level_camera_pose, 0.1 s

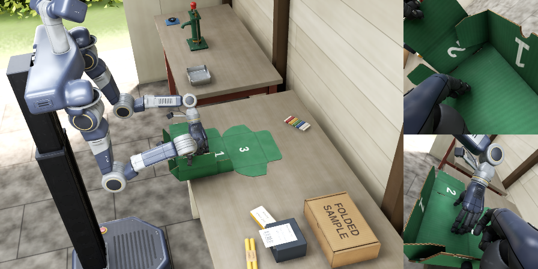R -135 1178 1333, 2 99 15, 15 -15 98, 28, tips 16 17 106, 16 77 108, 6 44 74, -10 40 66, -21 39 60. L -129 1298 1503, 2 100 -1, -21 1 98, 96, tips 15 12 123, 21 -104 125, 4 -106 125, -13 -107 122, -28 -104 102. Base. Camera 1314, -5 62 78, 100 8 0
R466795583502599515515485598028t500500500i500500500m500500500r500500500l500500500 L468825626502600499479501598096t500500500i500500500m500500500r500500500l500500500 B500500500

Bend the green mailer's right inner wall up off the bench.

R471792574502599514514486598028t500500501l501500500 L467827626499600503479497598096i500499500m501505502
